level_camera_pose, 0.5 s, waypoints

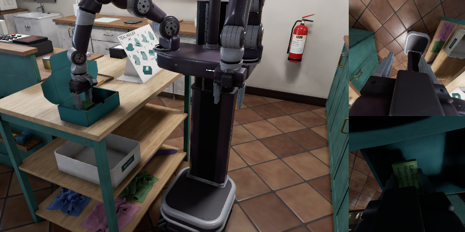R -408 536 1077, -4 100 2, 41 0 91, 55. L 185 402 827, 5 99 9, -90 0 44, 70. Base. Camera 602, 0 49 87, 100 0 0
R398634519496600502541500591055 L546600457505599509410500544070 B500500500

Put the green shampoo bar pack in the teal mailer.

R398646519495600501541501591046
